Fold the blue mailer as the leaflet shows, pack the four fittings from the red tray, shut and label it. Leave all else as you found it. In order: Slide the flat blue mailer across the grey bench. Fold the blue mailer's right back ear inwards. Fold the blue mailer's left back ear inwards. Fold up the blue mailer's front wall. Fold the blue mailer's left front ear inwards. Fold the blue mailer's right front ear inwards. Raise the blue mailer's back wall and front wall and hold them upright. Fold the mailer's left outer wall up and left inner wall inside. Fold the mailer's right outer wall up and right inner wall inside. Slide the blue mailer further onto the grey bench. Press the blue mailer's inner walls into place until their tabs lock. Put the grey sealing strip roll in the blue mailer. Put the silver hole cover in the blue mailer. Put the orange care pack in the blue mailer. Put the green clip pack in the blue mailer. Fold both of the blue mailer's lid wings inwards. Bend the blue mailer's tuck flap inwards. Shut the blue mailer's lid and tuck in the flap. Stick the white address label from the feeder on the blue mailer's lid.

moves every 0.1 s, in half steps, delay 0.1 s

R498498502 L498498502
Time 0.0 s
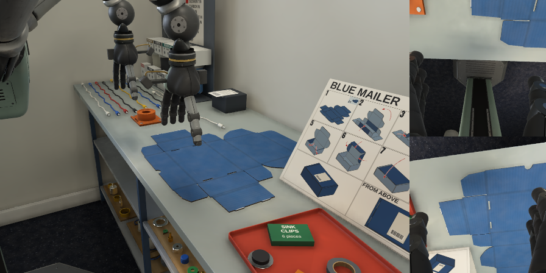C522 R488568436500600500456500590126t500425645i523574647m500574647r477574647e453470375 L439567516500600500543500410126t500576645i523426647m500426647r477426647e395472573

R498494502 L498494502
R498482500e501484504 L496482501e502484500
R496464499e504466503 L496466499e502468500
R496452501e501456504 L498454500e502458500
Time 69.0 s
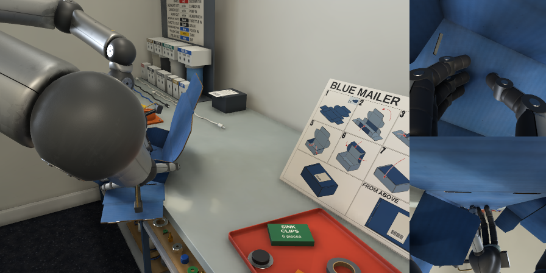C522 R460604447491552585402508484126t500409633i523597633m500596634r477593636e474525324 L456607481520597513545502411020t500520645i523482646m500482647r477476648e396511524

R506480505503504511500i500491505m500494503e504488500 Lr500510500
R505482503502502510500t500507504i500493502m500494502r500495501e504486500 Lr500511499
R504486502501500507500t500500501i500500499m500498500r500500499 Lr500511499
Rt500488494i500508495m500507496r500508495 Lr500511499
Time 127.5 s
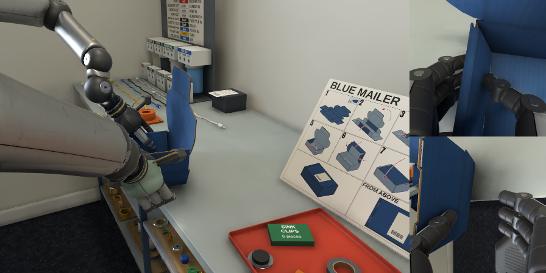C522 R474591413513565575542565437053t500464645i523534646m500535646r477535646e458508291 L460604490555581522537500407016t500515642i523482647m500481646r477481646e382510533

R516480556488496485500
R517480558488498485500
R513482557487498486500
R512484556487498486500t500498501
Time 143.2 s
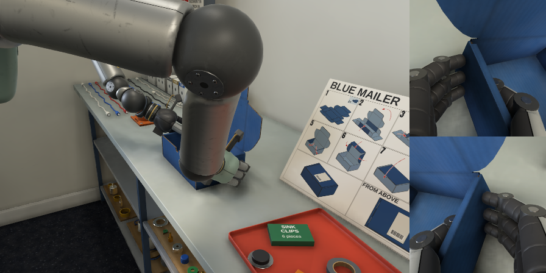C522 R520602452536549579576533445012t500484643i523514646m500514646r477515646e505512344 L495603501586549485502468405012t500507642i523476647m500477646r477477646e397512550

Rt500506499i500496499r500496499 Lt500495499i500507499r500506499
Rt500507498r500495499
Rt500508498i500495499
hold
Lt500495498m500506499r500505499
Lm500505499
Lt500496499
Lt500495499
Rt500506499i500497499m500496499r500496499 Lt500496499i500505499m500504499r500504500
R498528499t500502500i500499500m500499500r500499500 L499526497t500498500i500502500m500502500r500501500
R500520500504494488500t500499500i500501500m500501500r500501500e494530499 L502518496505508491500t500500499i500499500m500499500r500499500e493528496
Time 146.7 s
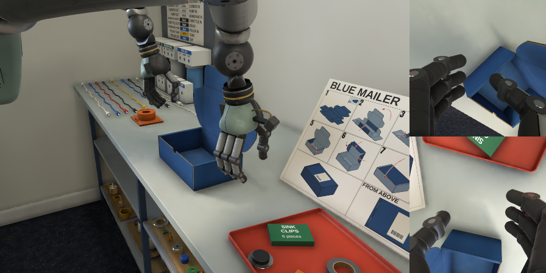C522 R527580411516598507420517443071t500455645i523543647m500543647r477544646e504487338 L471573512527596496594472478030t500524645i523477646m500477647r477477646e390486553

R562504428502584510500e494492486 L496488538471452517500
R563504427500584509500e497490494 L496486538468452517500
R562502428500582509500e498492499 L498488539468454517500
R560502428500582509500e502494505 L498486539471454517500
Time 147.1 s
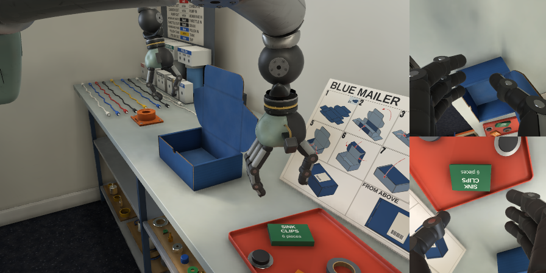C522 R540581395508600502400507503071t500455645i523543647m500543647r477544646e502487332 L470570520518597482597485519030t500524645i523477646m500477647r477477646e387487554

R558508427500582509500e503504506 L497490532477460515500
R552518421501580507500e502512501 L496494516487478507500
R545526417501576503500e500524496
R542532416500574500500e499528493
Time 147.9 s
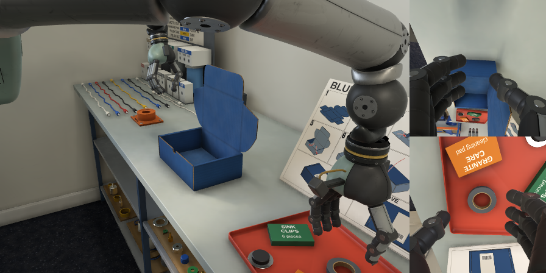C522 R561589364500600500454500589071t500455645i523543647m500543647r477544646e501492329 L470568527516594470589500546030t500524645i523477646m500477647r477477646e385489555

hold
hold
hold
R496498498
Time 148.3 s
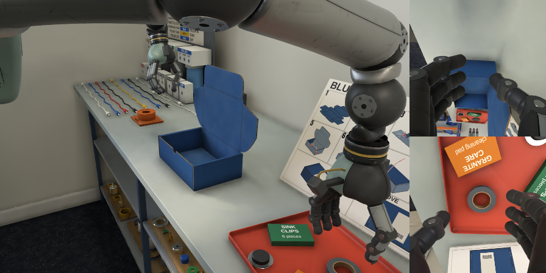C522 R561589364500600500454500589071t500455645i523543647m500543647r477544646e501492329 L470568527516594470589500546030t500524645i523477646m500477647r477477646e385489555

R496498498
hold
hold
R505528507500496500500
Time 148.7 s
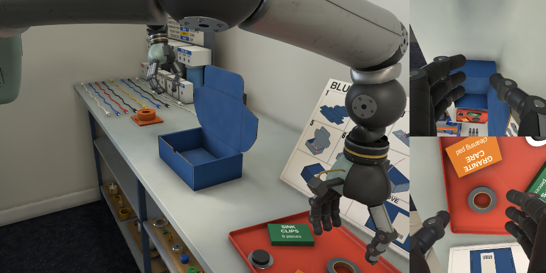C522 R561589364500600500454500589071t500455645i523543647m500543647r477544646e501492329 L470568527516594470589500546030t500524645i523477646m500477647r477477646e385489555

R513558514500494500500
R513564514500494500500
R508558511500496500500
R502550505
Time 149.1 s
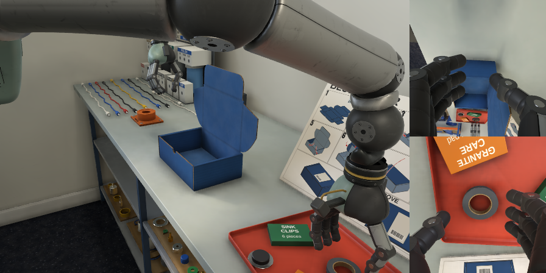C522 R564601366500600500451500587071t500455645i523543647m500543647r477544646e504497335 L470568527516594470589500546030t500524645i523477646m500477647r477477646e385489555

R497542501
R496522498
hold
R498504499i500501500
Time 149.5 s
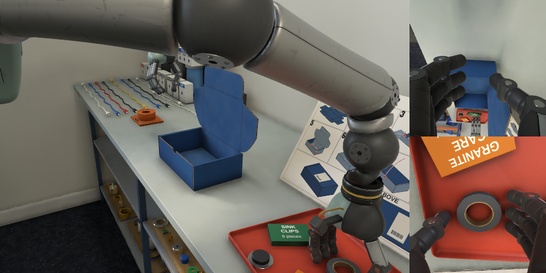C522 R564608367500600500451500587071t500455645i523543647m500543647r477544646e505502338 L470568527516594470589500546030t500524645i523477646m500477647r477477646e385488555

Rt500502500i500498500m500498500r500498500
Rt500506500i500495500m500495500r500494500
Rt500509500i500492500m500491500r500491500
Rt500511500i500489500m500489500r500488500
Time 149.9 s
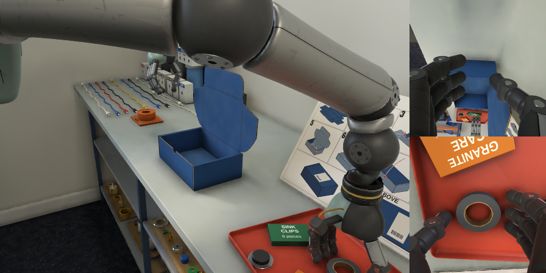C522 R564608367499600501450499587067t500457645i523542647m500542646r477542646e505502338 L470568527516594470589500546030t500524645i523477646m500477647r477477646e385489555

Rt500507500i500496500m500496500r500496500
Rt500517497i500490499m500491499r500491499
Rt500527492i500486498m500485498r500487498
Rt500528491i500484497m500482497r500486498
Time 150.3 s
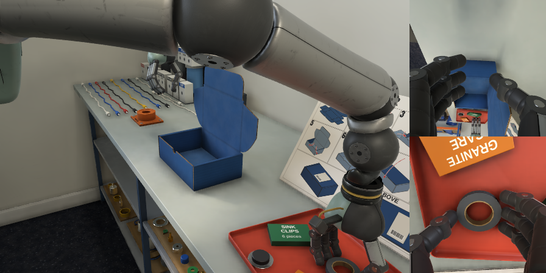C522 R564608367500600501450499587053t500467644i523533646m500538646r477532646e505502338 L470568527516594470589500546030t500524645i523477646m500477647r477477646e385489555

R497498496i500486497m500480497r500488498
R497480496t500521494i500489498m500482498r500492499
R496456498t500517496i500491498m500484498r500494499
R497432501t500514497i500493499m500486499r500496500
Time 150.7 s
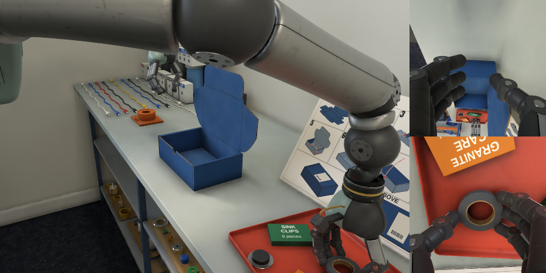C522 R564605367500600500451500587052t500469644i523531646m500538646r477528646e504501338 L470568527516594470589500546030t500524645i523477646m500477647r477477646e385489555

R496422500t500512498i500494500m500487499r500497500
R496448498t500511498i500495500r500498500
R498482499t500510498i500496499
Rt500509498m500489498r500499499
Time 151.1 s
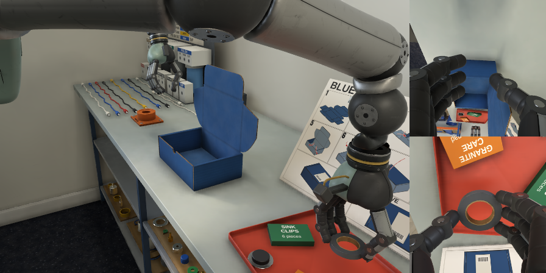C522 R564593367500600500451500587052t500467645i523530647m500537647r477529646e503495334 L470568527516594470589500546030t500524645i523477646m500477647r477477646e385489555

Rt500508499i500497500m500490499
R493492505t500507499i500498500m500489499e503492508
R475464539t500508498m500487498e502476510
R457438574i500497499e502466510
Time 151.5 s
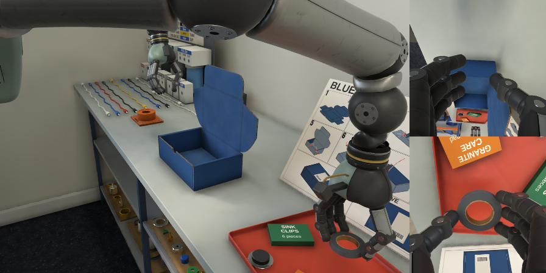C522 R563592368500600500451500587053t500467645i523530647m500537647r477529646e503494334 L471568527516594470589500546030t500524645i523477646m500477647r477477646e385488555

R443448597e506468523
R438472607e512478538
R435492613t500510498e515490546
R432498613t500511498e515488557
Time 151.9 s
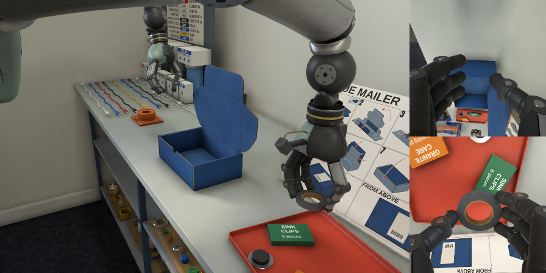C522 R551583390500600500451500587053t500466645i523530646m500536647r477528646e504487338 L470568527516594470589500546030t500524645i523477646m500477647r477477646e385488555

R434496610r500499500e514482568
R437492609e513488574
R433492612e511498578
R434496610e508496585
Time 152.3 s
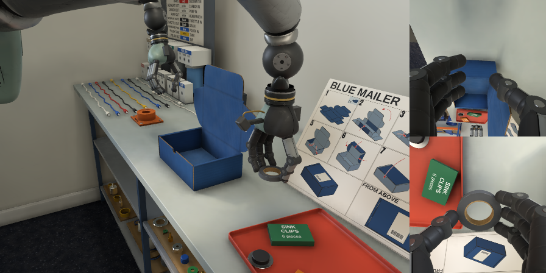C522 R537582415500600499451501587052t500466645i523530646m500536647r477528646e507484351 L470568527516594470589500546030t500524645i523477646m500477647r477477646e385489555

R433496612e502486596
R437494609503500499500e496488599
R436494611e491498599
R436496606e487508599
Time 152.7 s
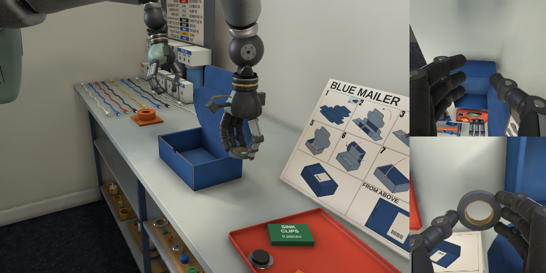C522 R522582440500600499451501587052t500466645i523530646m500536647r477528646e508482371 L470569527516594470589500546030t500524645i523477646m500477647r477477646e385488555

R439500601e482512595
R443510592e478516590
R455536574
R468562553
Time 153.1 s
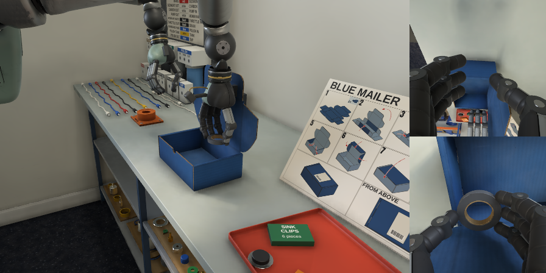C522 R510583462500600499451500587052t500466645i523530646m500536647r477528646e504484392 L470569527516594470589500546030t500524645i523477646m500477647r477477646e385489555

R482588527
R494596503
R498580495
R500556496
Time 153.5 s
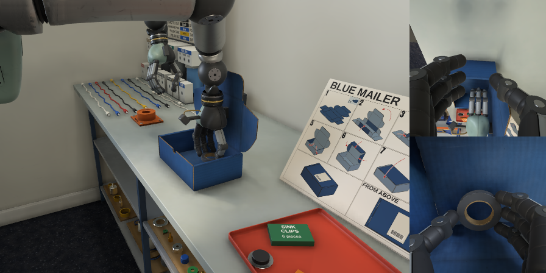C522 R507603467499600499451501587052t500466645i523530646m500536647r477528646e501496402 L470568527516594470589500546030t500524645i523477646m500477647r477477646e385489555

R499526497
hold
hold
hold
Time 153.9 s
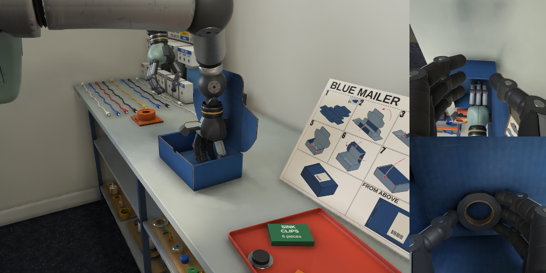C522 R507608467500600500451500587052t500466645i523530646m500536647r477528646e500501403 L470568527516594470589500546030t500524645i523477646m500477647r477477646e385489555

Rm500490499
hold
R500498496t500510498m500489498
hold
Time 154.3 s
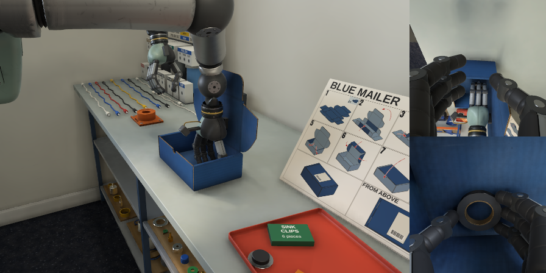C522 R507608467500600500451500587053t500466645i523530646m500537647r477528646e500501403 L470568527516594470589500546030t500524645i523477646m500477647r477477646e385489555

R500500496
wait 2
Rt500505499i500499499m500494499r500499500
Rt500499500i500499500m500499500r500499500
Ri500501500m500501500r500501500
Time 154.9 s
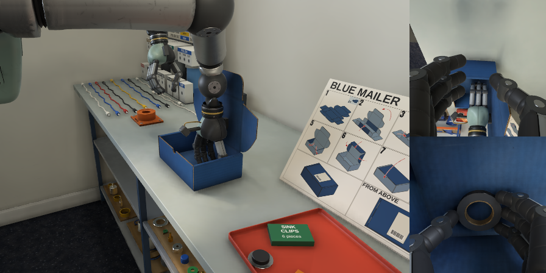C522 R507608467500600500451500587053t500466645i523530646m500537646r477528646e501501402 L470568527516594470589500546030t500524645i523477646m500477647r477477646e385489555

R499498497
Rt500499500i500502500m500501500r500502500
Ri500502500m500502500r500502500
Rt500496500i500504500m500504500r500504500
Rm500505500
Rm500503500
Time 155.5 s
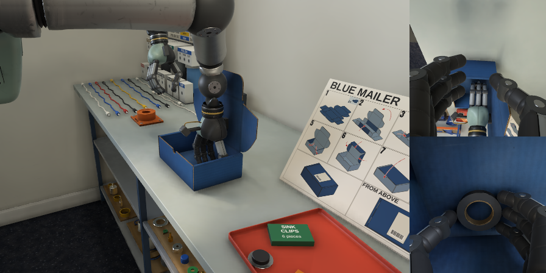C522 R507608467500600500451500587060t500463645i523533646m500540646r477531646e501501402 L470568527516594470589500546030t500524645i523477646m500477647r477477646e385489555

Rt500499500m500501500
R499474497i500502500m500499500r500503500
R499430497r500504500
R500402491i500502500m500498500r500504501
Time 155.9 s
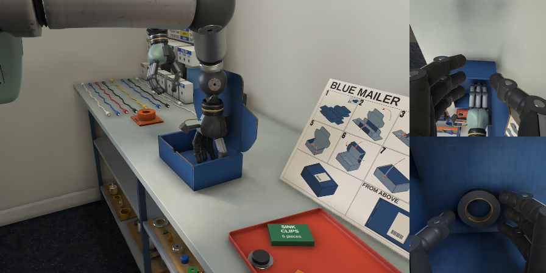C522 R507604467500600500451500587063t500461645i523535646m500542646r477534646e501500402 L470569527516594470589500546030t500524645i523477646m500477647r477477646e385489555

R501398480m500497500
R507418456499502502500t500503500i500497501m500497500r500496501e511444461
R515444424499506502500t500505500i500495500m500495500e518450430
R520468396500514500500i500495500m500495500r500495500e518456413
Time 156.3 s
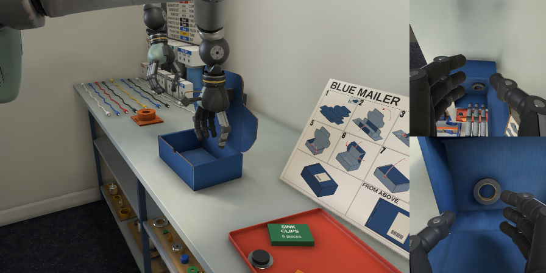C522 R508584460500600500452500587059t500462645i523535646m500539646r477535647e504487394 L470568527516594470589500546030t500524645i523477646m500477647r477477646e385488555

R526490381500522500500t500504500i500497500m500495500e517470398
R527498374500526500500m500495500
R527502374499526502500t500502500m500499500r500498500
R528500377499524502500t500506499i500497500m500498500r500496500
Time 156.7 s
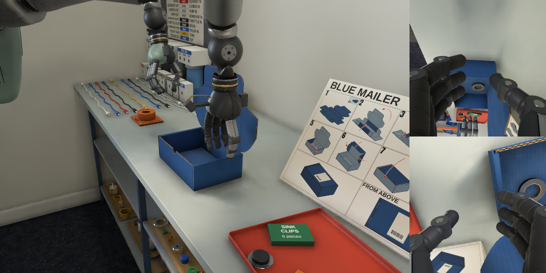C522 R514582434500600500467500594050t500466645i523532646m500534646r477532647e507480371 L470568527516594470589500546030t500524645i523477646m500477647r477477646e385488555

R526500376500524500500t500501500i500500501m500498500r500499500e490504393
R524502375498526499500t500499500i500501500r500501500e483502394
R523504377498524499500i500501500e476508398
R518510383499520502500e472514407
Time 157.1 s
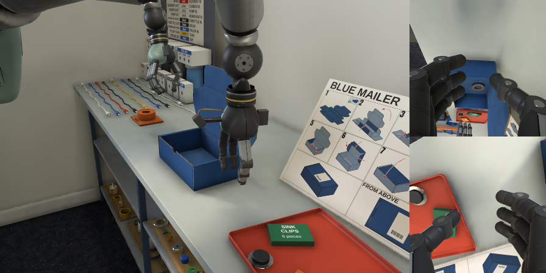C522 R520583407500600500485500599046t500468645i523531647m500532646r477530647e505481345 L470568527516594470589500546030t500524645i523477646m500477647r477477646e385488555

R510520390499516502500e469526412
R503524394498512499500
R502526395498512499500
R500520421500510500500
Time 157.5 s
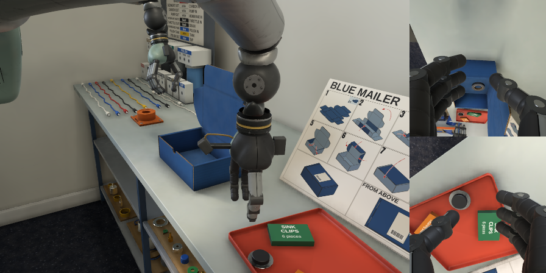C522 R522587383500600500497500600047t500467645i523531647m500532646r477531647e498486323 L470568527516594470589500546030t500524645i523477646m500477647r477477646e385488555

R499508463
R497500492
hold
hold
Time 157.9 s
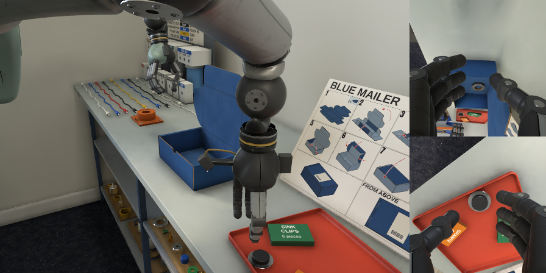C522 R522589375500600501500499600047t500467645i523531647m500532646r477531647e493489315 L470568527516594470589500546030t500524645i523477646m500477647r477477646e385488554

R497498501
hold
R497498501
hold
hold
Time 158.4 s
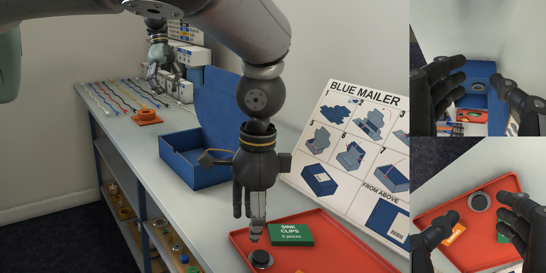C522 R522589375500600500500500600047t500467645i523531647m500532646r477531647e493489315 L470568527516594470589500546030t500524645i523477646m500477647r477477646e385488555

R497498501
hold
R500504500
R516540499
R528578499
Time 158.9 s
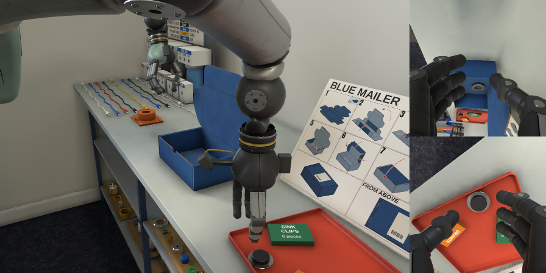C522 R523591376500600500500500600047t500467645i523531647m500532646r477531647e493489315 L470568527516594470589500546030t500524645i523477646m500477647r477477646e385488555

R520584497e519540528
R507568499e512536520
R498536499
hold
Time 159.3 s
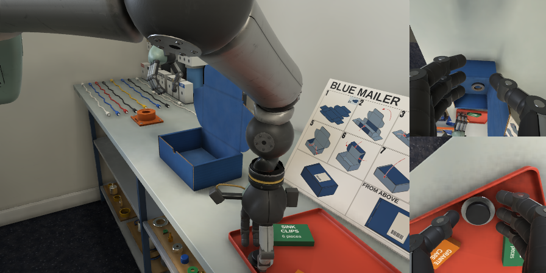C522 R527607376499600500500500600047t500467645i523531647m500532646r477531647e497496321 L471569527516594470589500546030t500524645i523477646m500477647r477477646e385489555

hold
Rt500501500i500498500m500499500r500499500
Rt500505500i500495500m500495500r500495500
Rt500508500i500491500m500492500r500491500
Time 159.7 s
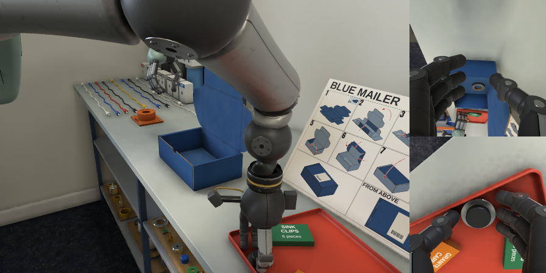C522 R526608376500600500500500600046t500467645i523531647m500531646r477531646e497496321 L470568527516594470589500546030t500524645i523477646m500477647r477477646e385489555

Rt500511500i500489500m500489500r500489500
Rt500503500i500499500m500499500r500499500
Rt500507498i500497499m500496499r500497499
R498496499t500507498i500498499r500498499
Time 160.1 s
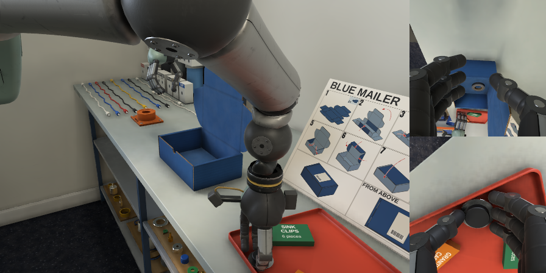C522 R526608376500600500501500600033t500474645i523523647m500525647r477523647e497496321 L470568527516594470589500546030t500524645i523477646m500477647r477477646e385489554

R498478499t500508498i500495499m500494499r500495499
R499456502t500508498
R499434502m500493498
R498426499t500508498i500497500m500492498r500495499
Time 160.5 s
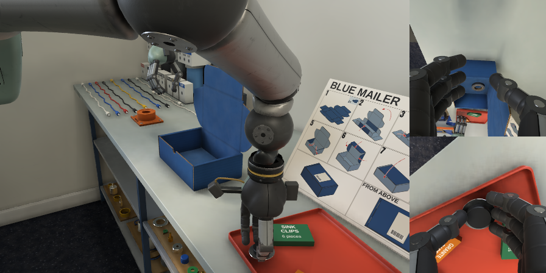C522 R526601376500600500500500600030t500478644i523519646m500525647r477521646e496495319 L470568527516594470589500546030t500524645i523477646m500477647r477477646e385489554

R498452499t500509498m500491498
Rt500510497i500497499m500490497r500494498
R500498500t500511497i500497499m500489497r500493498
hold
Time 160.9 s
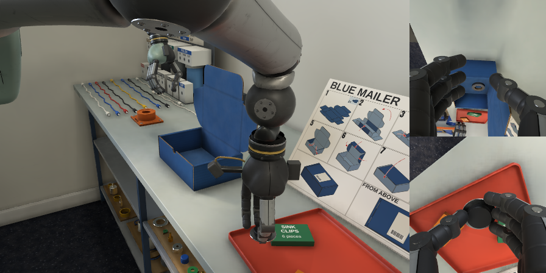C522 R526593376500600500500500600029t500479644i523516645m500525647r477522646e494492317 L470568527516594470589500546030t500524645i523477646m500477647r477477646e385489555

Rt500512496i500498500m500487497r500491498
hold
R492482520500496500500t500514495i500498499m500485496r500490497
R485452560500492500500t500515495i500497499r500489497
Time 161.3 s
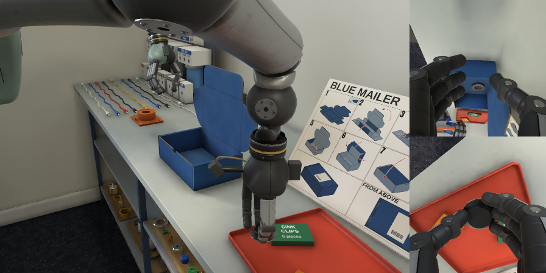C522 R526593376500600500500500600028t500479644i523514645m500525647r477521647e494492317 L470568527516594470589500546030t500524645i523477646m500477647r477477646e385489555

R479444593498486499500t500516494i500497499m500484495r500488496e536468566
R475460609498482499500e542470589
R474478615500480500500t500516494i500498500m500483495r500487496e540482593
R472490614502478501500e534488599
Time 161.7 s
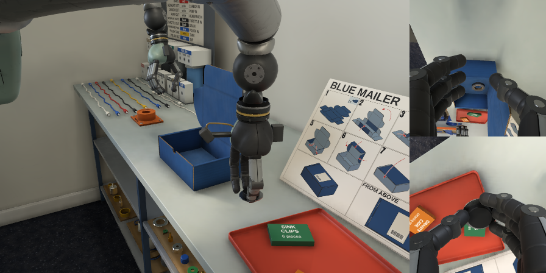C522 R522583396500600499489501599028t500480644i523511644m500525647r477521647e501486329 L470569527516594470589500546030t500524645i523477646m500477647r477477646e385489554

R471494616502476501500t500515494e530486612
R472494614500476500500t500514495i500501500m500485496r500488496e521478619
R472494614500478500500t500513495m500486496e513478619
R472494614502478501500t500512496r500489496
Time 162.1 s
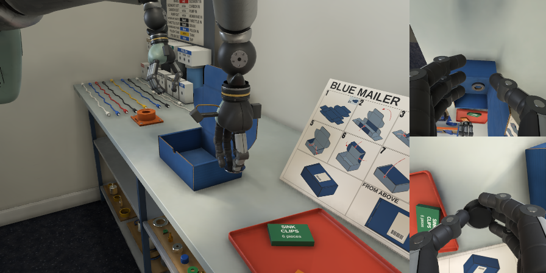C522 R516582422500600499471501596028t500480644i523511644m500526648r477522647e507482353 L470568527516594470589500546030t500524645i523477646m500477647r477477646e385488555

R474492615503478499500i500501500
R474494615503478499500m500485495
R473498608500482500500t500513495m500487496r500491497e483502611
R474504602500486500500e477506605
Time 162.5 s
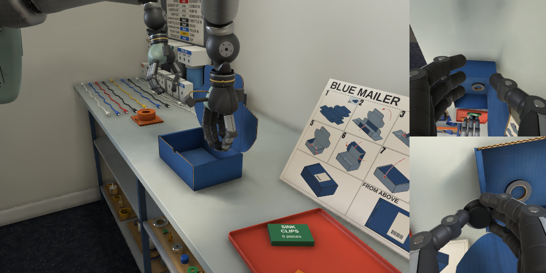C522 R511581448499600500456500590028t500480644i523512644m500526648r477522647e507481377 L470568527516594470589500546030t500524645i523477646m500477647r477477646e385489555

R478520586501492498500e477518587
R483544568503496499500
R490568542
R495584513501498498500
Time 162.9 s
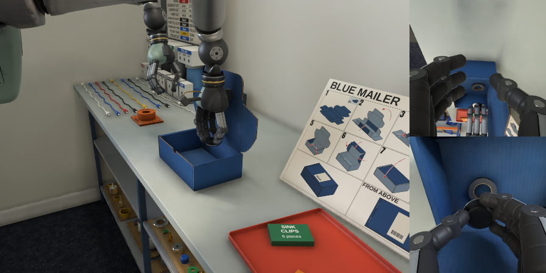C522 R507588466499600499451500587028t500480644i523512644m500526648r477522647e502485398 L470568527516594470589500546030t500524645i523477646m500477647r477477646e385489555

R498580499
R500562496
R497536496502500501500
hold
